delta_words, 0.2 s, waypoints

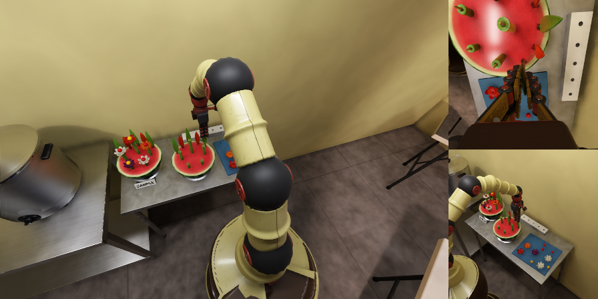R -110 767 676, 0 100 -1, -30 1 95, 6. Camera 982, 0 80 59, 100 0 0

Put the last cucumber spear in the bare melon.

R down 15 tipaway 0 close 6
